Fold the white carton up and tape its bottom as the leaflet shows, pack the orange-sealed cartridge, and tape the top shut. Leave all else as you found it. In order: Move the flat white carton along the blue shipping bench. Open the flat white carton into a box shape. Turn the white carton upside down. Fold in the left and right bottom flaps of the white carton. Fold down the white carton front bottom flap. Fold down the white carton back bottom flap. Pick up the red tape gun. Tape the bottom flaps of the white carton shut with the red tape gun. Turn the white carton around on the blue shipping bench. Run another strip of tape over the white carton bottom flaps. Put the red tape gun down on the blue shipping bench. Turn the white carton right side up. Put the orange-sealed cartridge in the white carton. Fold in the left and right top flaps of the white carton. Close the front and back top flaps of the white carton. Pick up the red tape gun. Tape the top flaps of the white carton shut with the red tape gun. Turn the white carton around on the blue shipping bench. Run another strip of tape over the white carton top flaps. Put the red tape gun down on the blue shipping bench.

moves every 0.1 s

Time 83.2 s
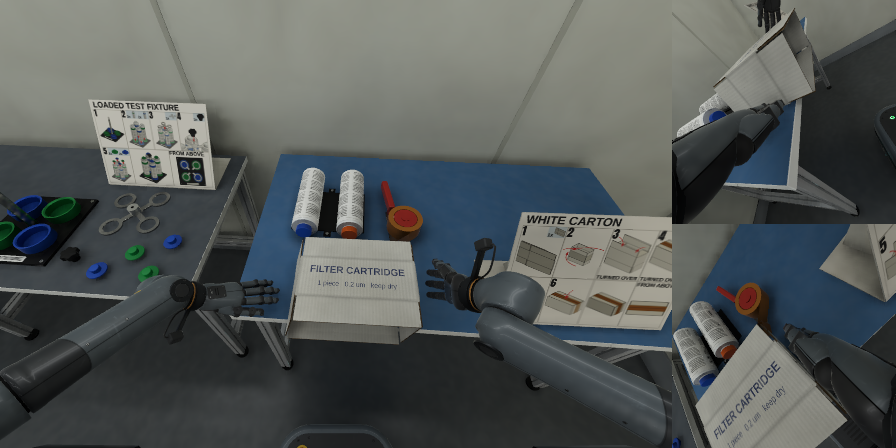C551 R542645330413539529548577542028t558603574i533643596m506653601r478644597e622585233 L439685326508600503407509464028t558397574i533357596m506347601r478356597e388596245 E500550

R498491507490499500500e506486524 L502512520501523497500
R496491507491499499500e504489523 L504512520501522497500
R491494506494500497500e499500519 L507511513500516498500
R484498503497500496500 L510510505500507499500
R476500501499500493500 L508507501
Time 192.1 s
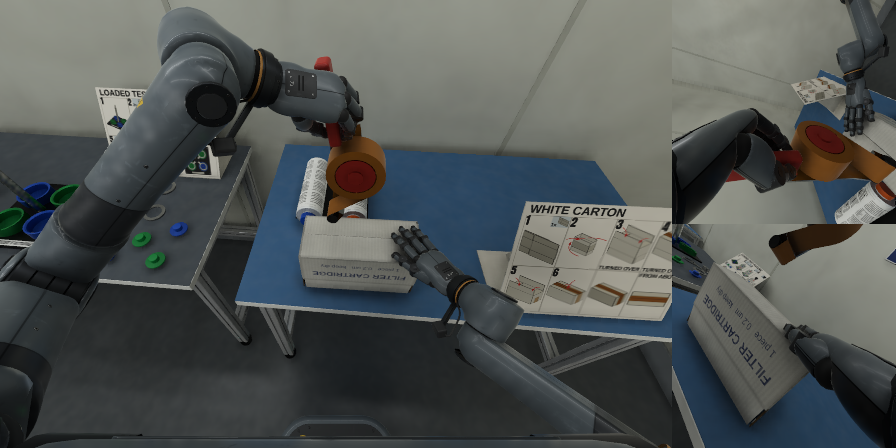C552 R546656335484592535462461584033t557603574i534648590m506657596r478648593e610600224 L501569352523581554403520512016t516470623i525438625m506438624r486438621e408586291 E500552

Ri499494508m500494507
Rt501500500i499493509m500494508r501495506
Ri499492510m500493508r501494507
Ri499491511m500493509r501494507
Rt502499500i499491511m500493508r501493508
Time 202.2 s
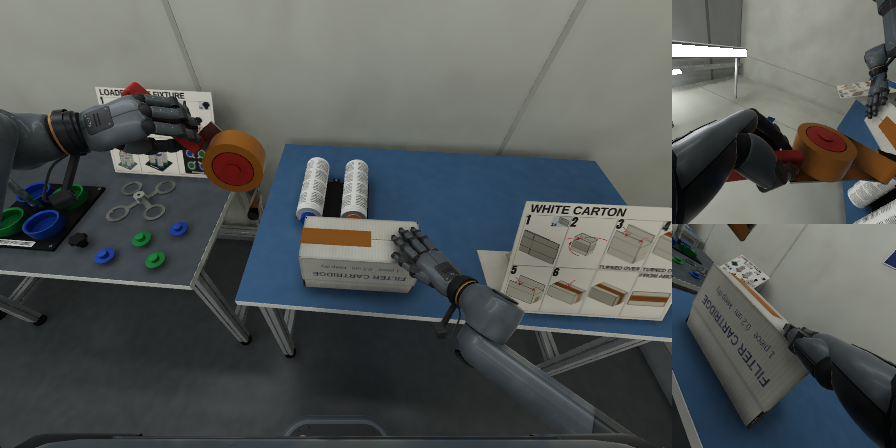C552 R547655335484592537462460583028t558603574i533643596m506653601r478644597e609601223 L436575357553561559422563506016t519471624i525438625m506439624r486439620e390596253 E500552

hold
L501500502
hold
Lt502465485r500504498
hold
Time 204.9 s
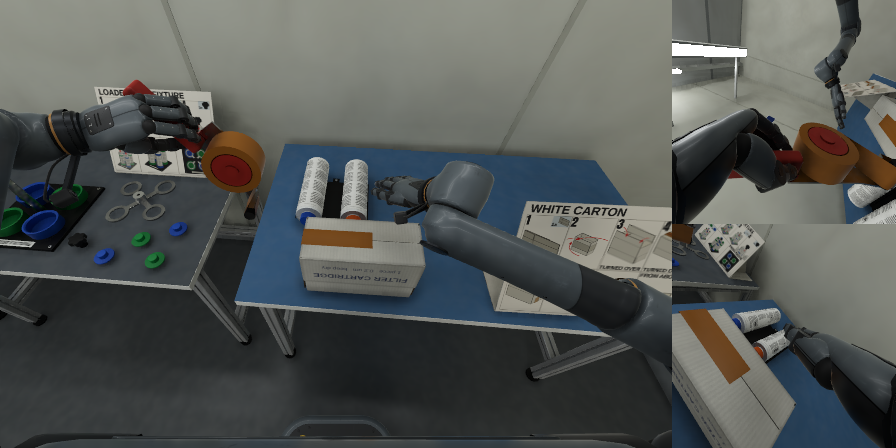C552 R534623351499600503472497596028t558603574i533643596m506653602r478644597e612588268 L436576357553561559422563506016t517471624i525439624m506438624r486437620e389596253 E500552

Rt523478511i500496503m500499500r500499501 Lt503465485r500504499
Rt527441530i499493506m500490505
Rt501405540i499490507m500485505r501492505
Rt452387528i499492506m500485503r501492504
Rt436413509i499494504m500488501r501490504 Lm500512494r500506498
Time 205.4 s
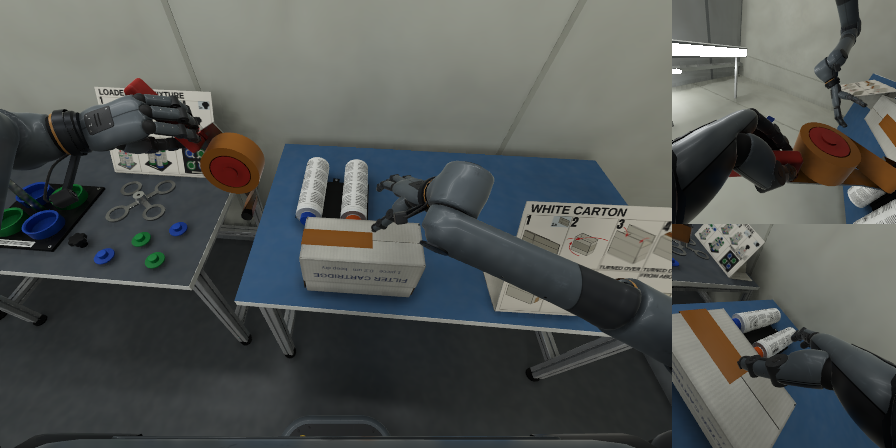C552 R534623351499600503472497596096t569516616i532633604m506638608r479637602e612588268 L436576357553561559422563506016t516471623i525439624m506438625r486436621e389596253 E500552

Rt451450492
Rt478480489
Rt490488491r500498501
Rt495495495
hold
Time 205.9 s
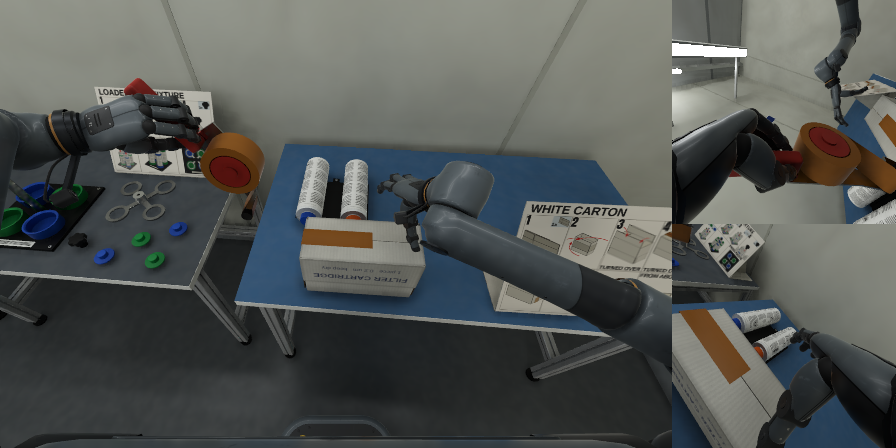C552 R534623351499600503472497596096t518464608i532630606m506631608r479631604e612588268 L436576357553561559422563506016t516471624i525439624m506438624r486436621e390596253 E500552

hold
R495500498500481500500
R489501497500461500500
R487500498500455501500
R487500498500454501500
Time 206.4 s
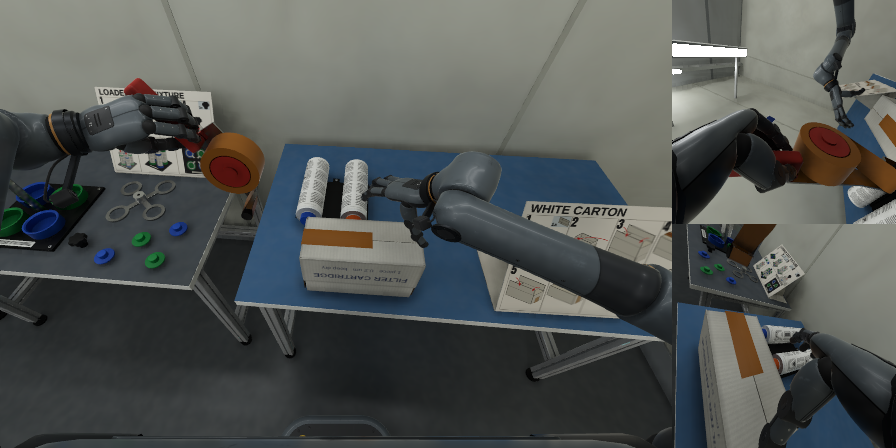C552 R530624350499600502433497574096t517463606i532630606m506631608r480631604e615581270 L436576357553561559422563506016t516471624i525439624m506438624r486436621e389596253 E500552

R488501499500454501500
R488501499499455501500
R487501498499454502500
R487501499500454502500 Lt506465485r500506498
R487502499500454501500
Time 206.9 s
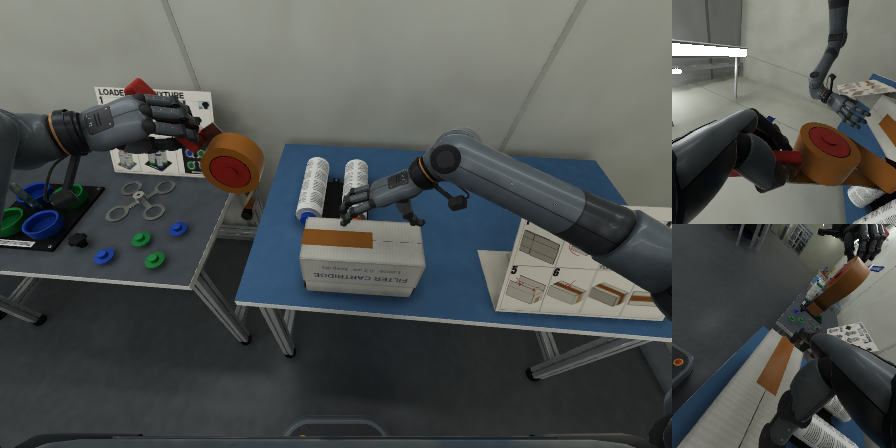C552 R525625349497600500400497505096t517463606i532630606m506631608r480631604e607576285 L436576357553561559422563506016t516471624i525439624m506438624r486436621e390596253 E500552

R488504499499454501500
R489506499499454501500
R490507500500454500500
R490507500500454500500
R490507500500454500500
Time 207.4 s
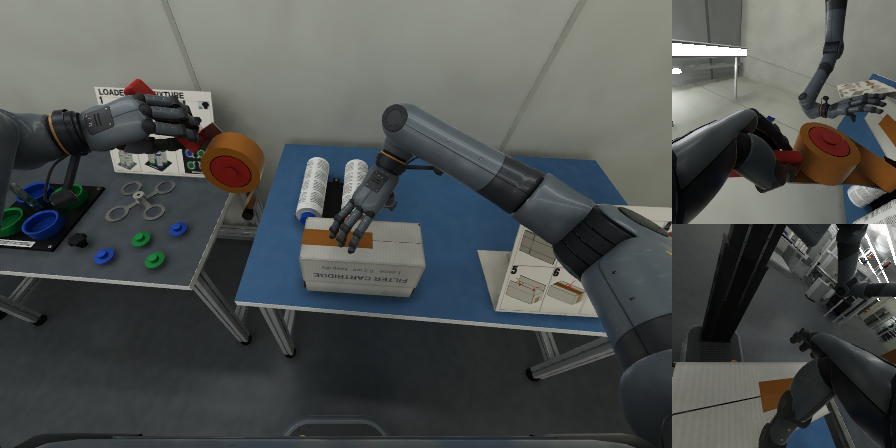C552 R518629349497600497439496421096t517463606i532630606m506631608r480631604e585577301 L436576357553561559422562506016t517471624i525439624m506438624r486436620e389596252 E500552

R491509499500457500500e457484522
R492511499500462500500e464476519
R495517500500474500500e472487511
R498524500500488499500e480502503
R500529499500496499500
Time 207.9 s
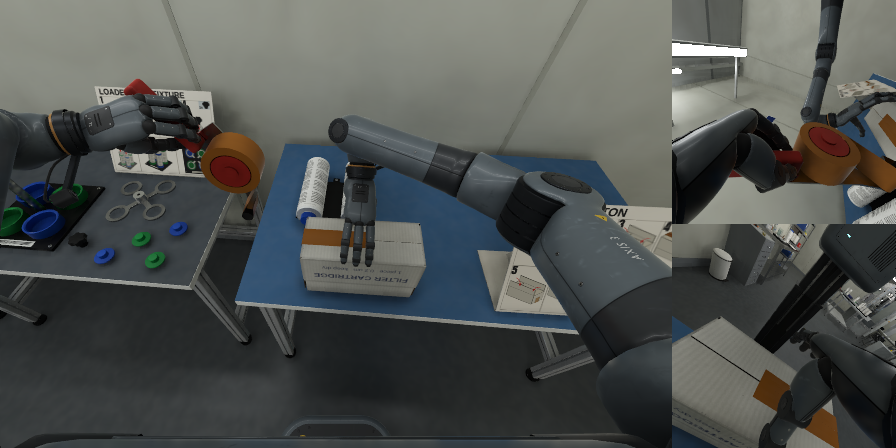C552 R515638349500600496492496400096t517463606i532630606m506631608r480631604e567571309 L436576357553561559422563506016t517471624i525439624m506438624r486436620e390596253 E500552

R501528499
R501517499501500500500
R500505500
hold
hold
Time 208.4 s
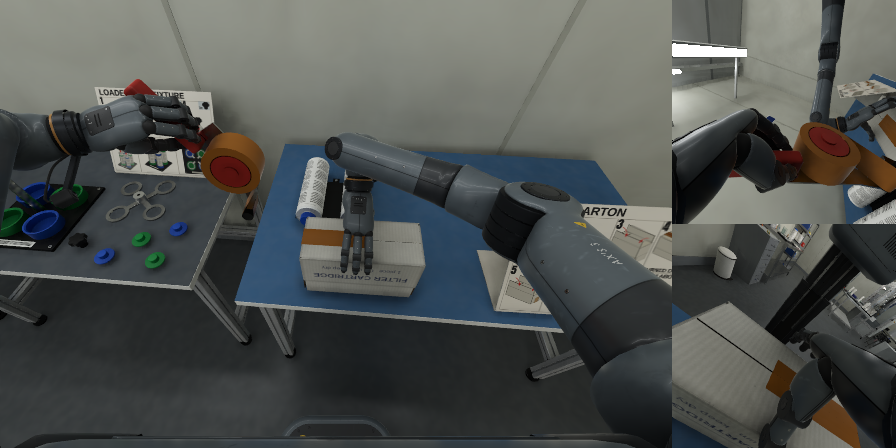C552 R515645349500600497493497400096t517463606i532630606m506631608r480631604e564574309 L436576357553561559422563506016t517471624i525439624m506438624r486436620e390596253 E500552

Rt500503502i500497503m500496503r500497503
Rt500507506i499492507m500491507r501491507
Rt500512510i499488510m500487510r501488510
Ri499488509m500488509r501488509
Rt499507506m500494504r501494504
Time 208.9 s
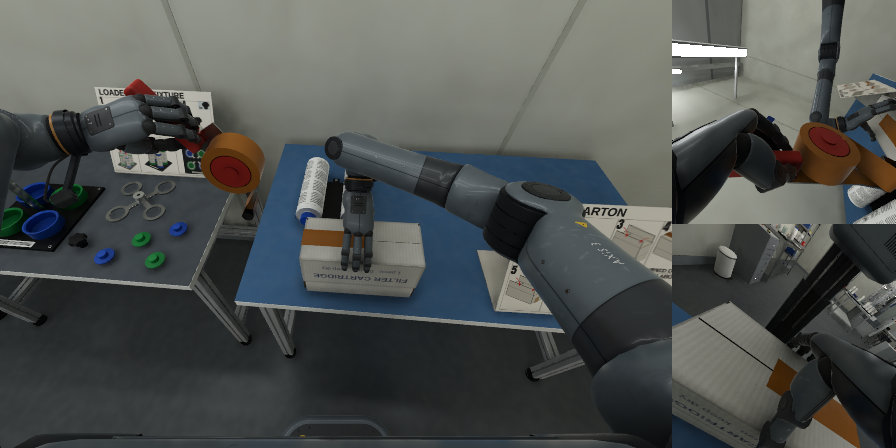C552 R515645350500600498493498400096t517468611i531621614m506621616r481621612e564574309 L436576357553561559422563506016t517471624i525439624m506438624r486436620e390596253 E500552

Rt499505502i500501499m500503497r500498501
hold
hold
Rt500506504i500498500m500499500
Rt500507505
Ri500498501
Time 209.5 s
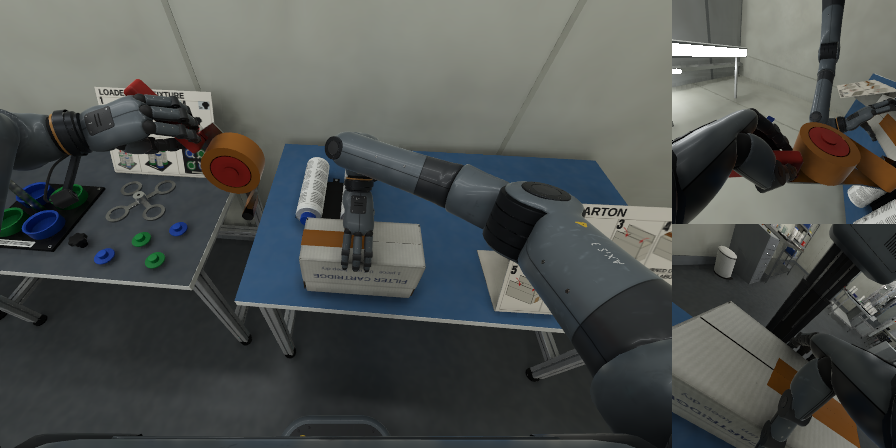C552 R515645350500600498493498400096t517470613i531619615m506621615r481618614e564574308 L436576357553561559422563506016t517471624i525439624m506438624r486436620e390596253 E500552

R500502496499502500500m500499501
R499501490499513500500t499504502r500498501
R498501484499526500500t499503501i500497501
R499501483499532500500t500503502i500496503m500499501r500497501
R500500484499533500500t501504502i500495503m500498501r500496502e541505484
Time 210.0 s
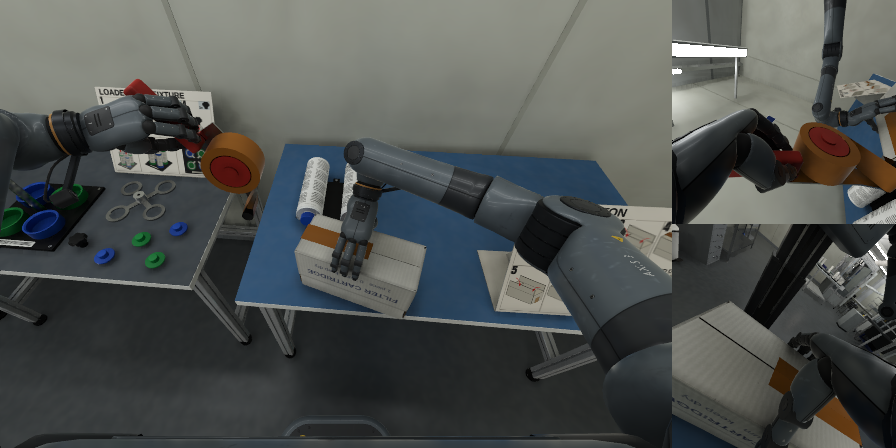C552 R514646343499600497457497410096t515474616i531620615m506620616r481620613e576577305 L436576357553561559422563506016t517471624i525439624m506438624r486436620e390596253 E500552

R499500488500533500500t502504502i500494503e538503484
R499501492500533500500t502506503i500493503m500497501r500495502e535503482
R499500497499533501500t501508504e531503482
R500500500500533501500t500508504i500493503
R501500501500533500500t500510504m500498501
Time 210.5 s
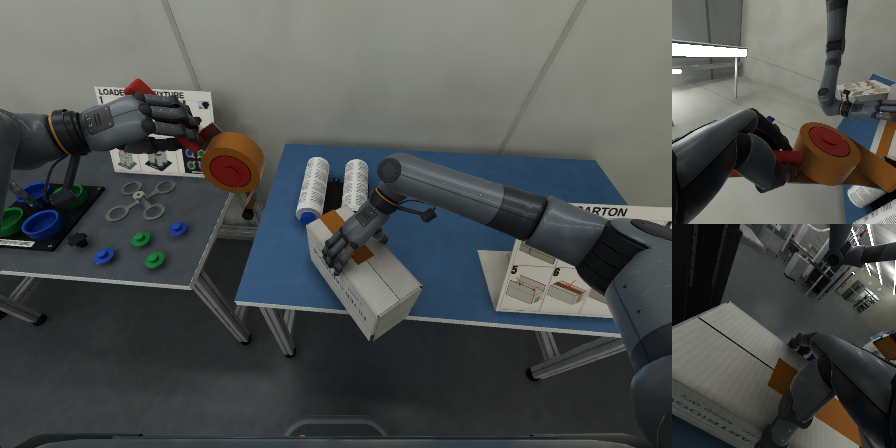C552 R514646341497600498416497446096t516473615i530618616m506618617r481618614e593578296 L436576357553561559422563506016t517471624i525439624m506438624r486436620e390596253 E500552

R501501500500533500500t500510505i500493503
R501501500500533500500
R501501500500532500500t501511505i500491504m500497501r500495502
R501502499500532500500
R501502499500533500500t502513505i500490504m500496501
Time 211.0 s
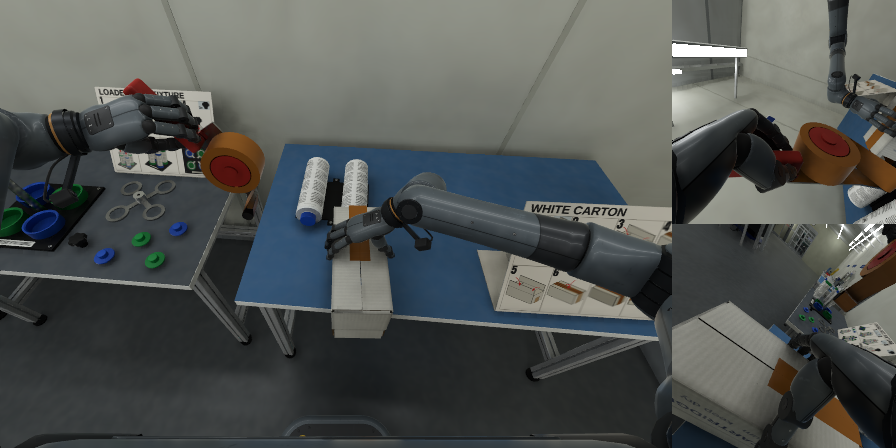C552 R514645341497600500400497509096t516474615i530618616m506618617r481618614e605578286 L436576357553561559422563506016t517471624i525439624m506438624r486436620e390596253 E500552

R501502499500533500500t501514506
R501502499500533500500t501514506i499489505m500495502r500494503
R501502498500533499500t500514506i499488505r500494503
R501502498500533499500t501516507i499488505r500494503
R501503499500533499500t501517507i499488505r500493503
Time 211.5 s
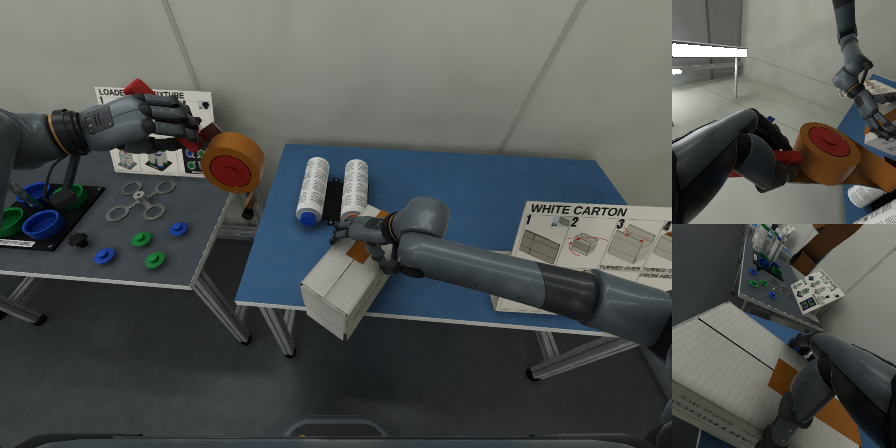C552 R513645341497600502420496559096t516474615i530617616m506617618r481618614e609586276 L436575357553561559422563506016t517471624i525439624m506438624r486436620e389596253 E500552

R501503500500533499500
R501503503500533499500t502520508i499488505m500495501r500493503 Li499520492m500513494r499505498
R502503507499534499500
R502503512499534499500t503521508i499486505r500492503
R503504516500534499500
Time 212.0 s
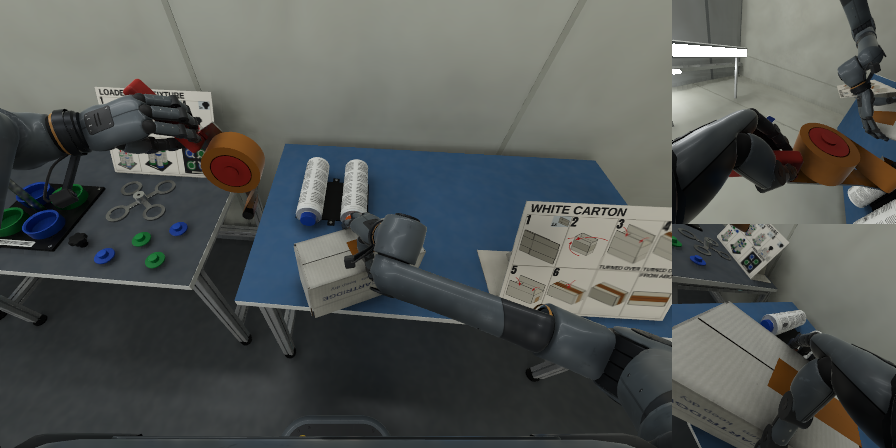C552 R514645346498600504474496596096t516474616i530617616m506617618r481617615e599602270 L436575357553561559422563506016t517471624i525439625m506438624r486436620e390596253 E500552

R504504520499533499500t502522509i499485506m499494502r500491503
R504503521499531499500t502523509i499484506m499493502r500491504
R503504513499521499500t502525509i499484506r500492503
R502504504
Rt503528510i499484505r500492503
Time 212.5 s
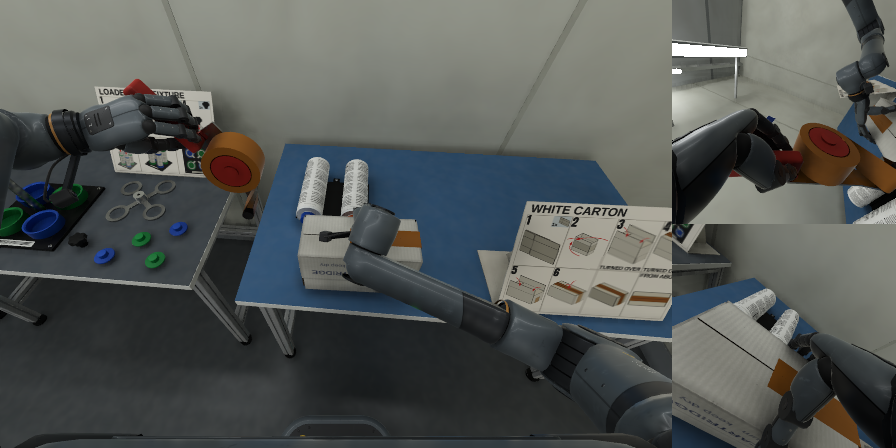C552 R514645352500600504508496600096t516474615i530616617m506616618r481617615e587608273 L436576357553561559422563506016t517471624i525439625m506438624r486436620e390596253 E500552

Rt503528510i499483506m499493502r500491504
Rt502520508i499487505m499494502r500493503
Rt500506503i500496502m500498501r500498501 L505499500500500500500
Rt499499500i500501500m500500499r500500499 L509499499500500501500
Rt500499499i500501499m500501499r500501499 L512499499
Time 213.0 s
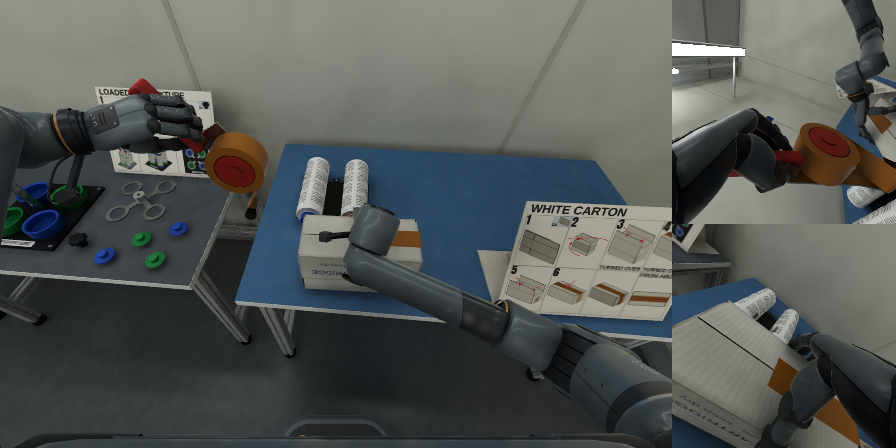C552 R514645352500600504508496600096t516473615i531619615m506618617r481619614e587608273 L439575357552561559421561506016t517471624i525439625m506438624r486436620e390596253 E500552

Rt500498499i500501499m500502498r500502498 L512499499500500501500
Rt500497497i500501499m500502498r500502499 L511499499501500501500
Rt500495494i501505496m500506495r499507494 L511499499501500501500
Rt501493492i501510491m500511492r499509493 L511499499500500501500
R501500500t501496493r499508493 L513499498500500501500m500513493r499504499
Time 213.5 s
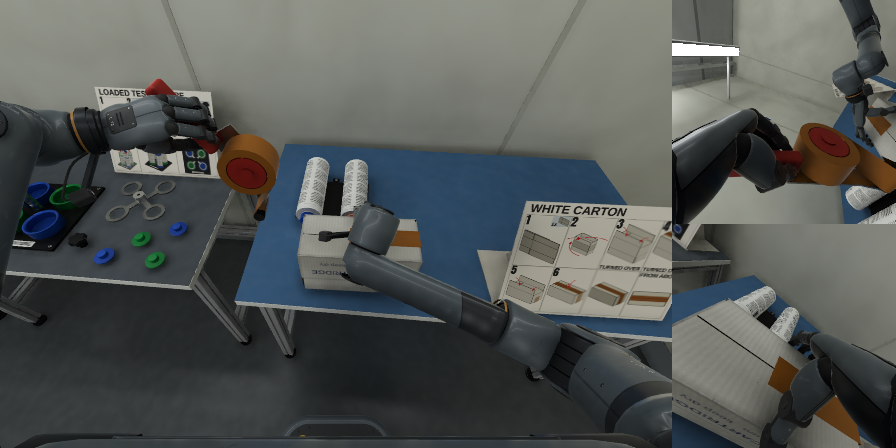C552 R514645352500600503509497600096t516464607i531626609m506627610r480627607e587608273 L445575357550563560419559506016t517471624i525439625m506438624r486436620e389596253 E500552

R501496501t502497494i501506495r499505495 L519499498500500502500
R501490501t502498496i500502499 L526500498500500504500
R502485501t501496495m500501499 L532499497501499504500e496492504
R505483499t499496496 L537499495501499505500
R515486497t499496497 L540498495501500505500
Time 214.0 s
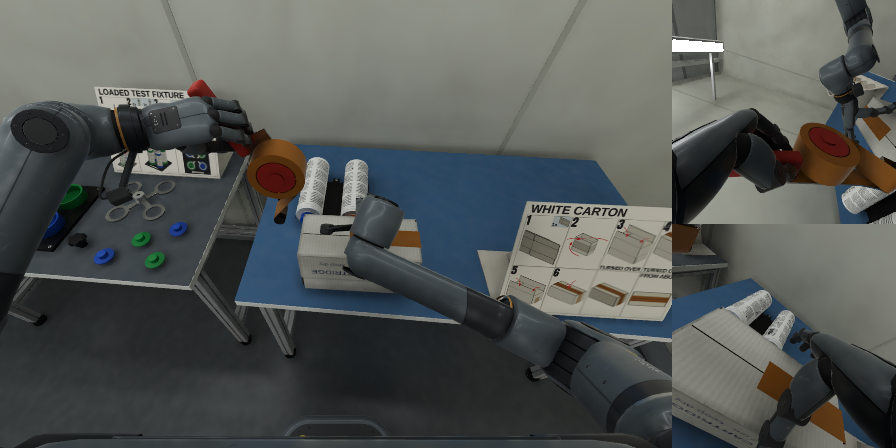C552 R516639352500600503509497600096t518465608i532630606m506631607r480630604e587607274 L461576355544567560414551506016t517471624i525439625m506438624r486436620e388592255 E500552

R525490496500499500500t499497498e522492491 L543498495501500506500
R538494496500498500500e531489484 L547498495501499506500
R546499494500498500500e534488477 L549499495501499506500
R544502494500498500500e532487475 L548499494501500507500
R537504495 L545498494501500506500
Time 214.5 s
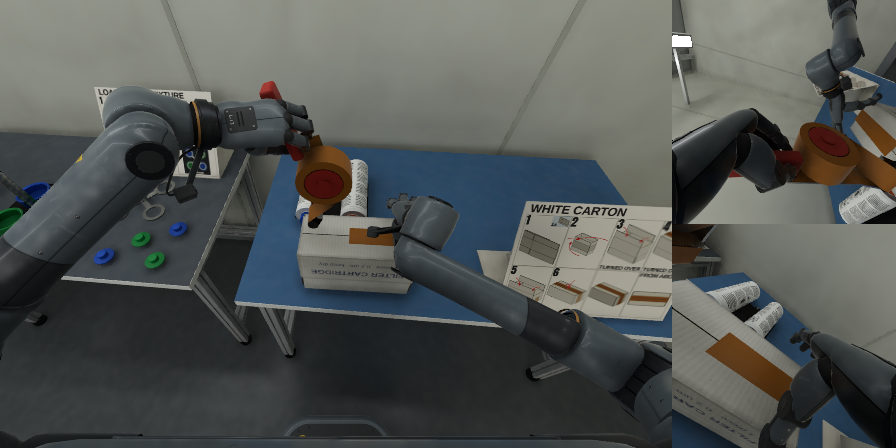C552 R537638350500600503506497600096t517463606i532630606m506631607r480630604e602602264 L486577353534572561408539506016t517471624i525439625m506438624r486436620e389587268 E500552

R524509496500499500500 L539498496501500505500
R512513498 L533499496501500504500
R504516500 L530499497501499504500
R501516500 L527499497501499504500
R500510499 L516498497
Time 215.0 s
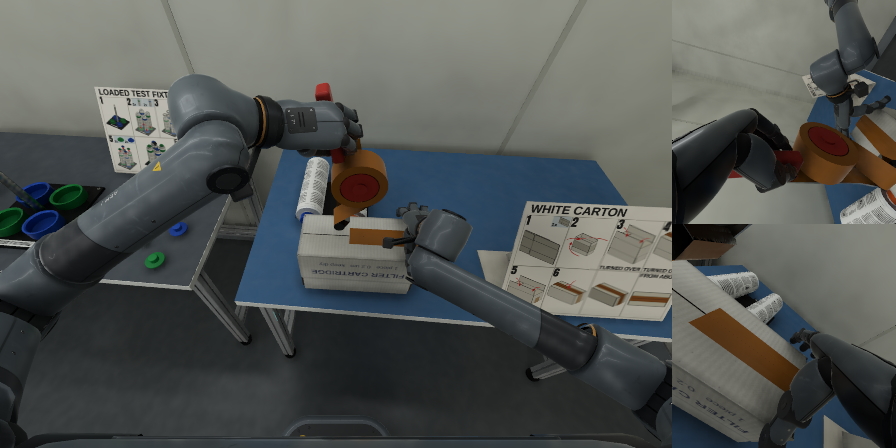C552 R542646349500600503505497600096t517463606i532630606m506631607r480630604e606601258 L503577351527574562405530505016t517471624i525439625m506438624r486436620e398587281 E500552

L505498498
R499500499
hold
hold
hold
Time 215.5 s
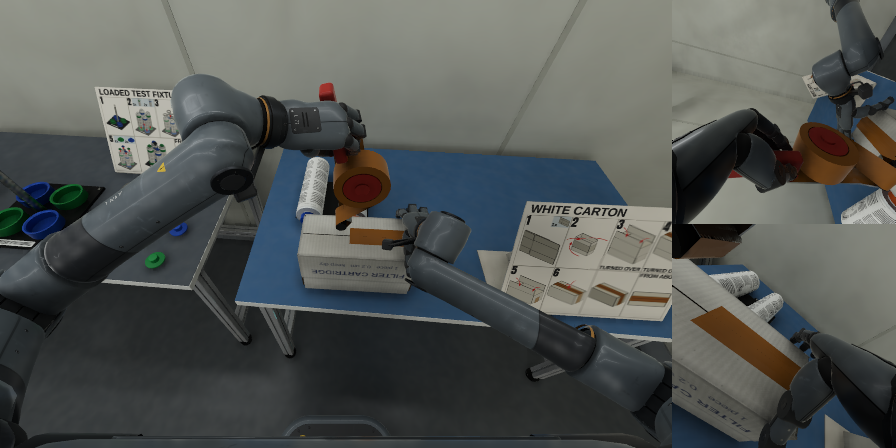C552 R542646349500600503505497600096t517463606i532630606m506631607r480630604e606601258 L503577351527574562405531505016t517471624i525439625m506438624r486437620e400587282 E500552

R501499499
L500498498
hold
hold
R500499500 L499499499
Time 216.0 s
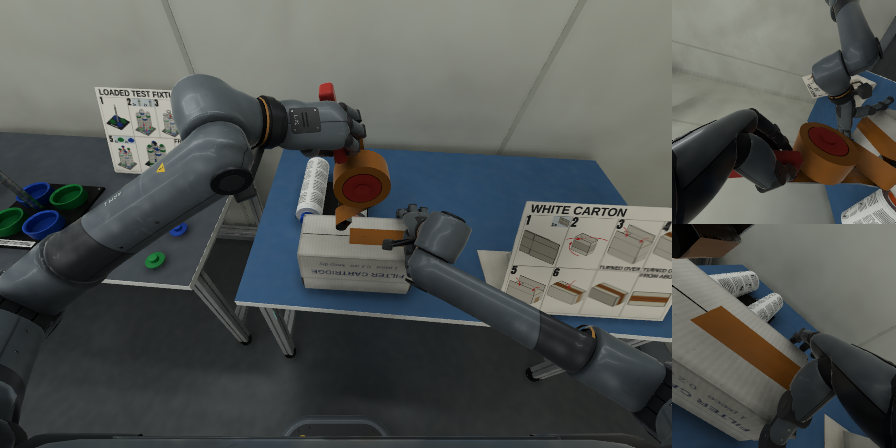C552 R542646349500600503505497600096t517463606i532630606m506631607r480630604e606601258 L503577351527574562405531505016t517471624i525439625m506438624r486437620e399587282 E500552

Le502502500
hold
hold
Rt500505504i499494505m500495505r501495505
Rt500508508i499489509m500489509r501489510
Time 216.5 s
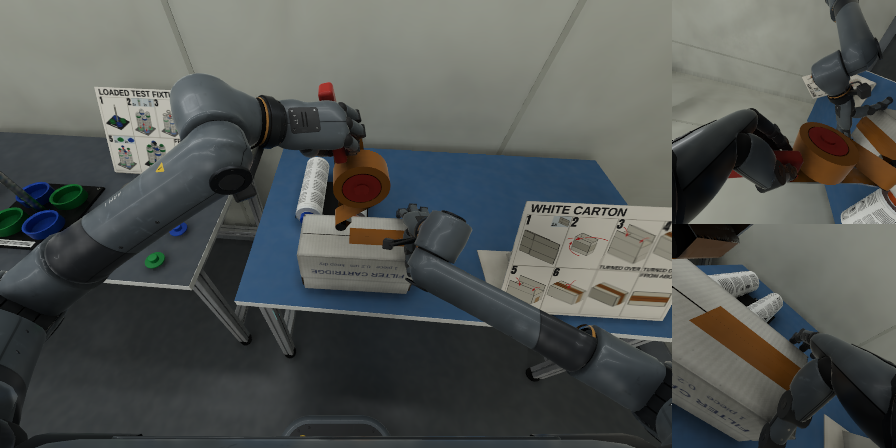C552 R542645349500600503505497600096t517464607i532629607m506630608r480630604e606601258 L503577351527574562405530505016t517471624i525439625m506438624r486437620e399588282 E500552

Rt500511509i499488510m500488510r501489509
Ri500499500m500488509r501488509
Rt499505503i500497501m500500499r500496503
Rt499505502i500496501
Rt499507504i500493504m500499498r500499500
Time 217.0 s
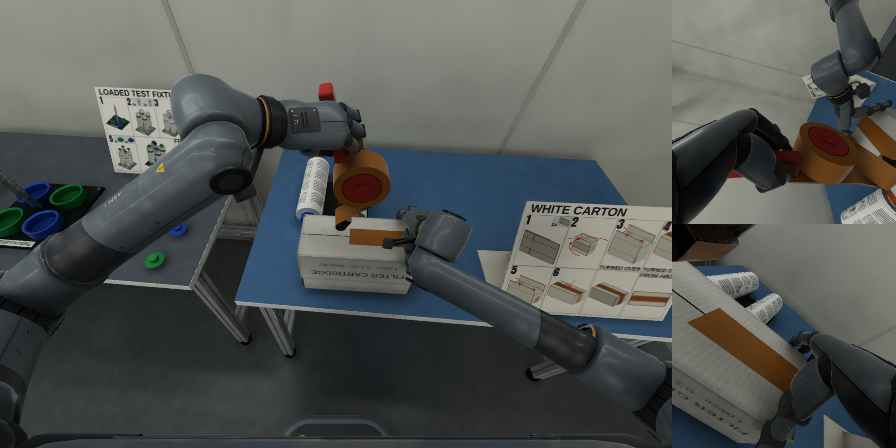C552 R542645349500600504505496600096t517471614i531623612m506623615r481617615e606601258 L503577351527574562405530505016t517471624i525439625m506438624r486437620e400588282 E500552

Rt500508504m500496501
hold
Rt500505504
Rt500503502
L510504499500502499500
Rt500499499 L526513498500505499500
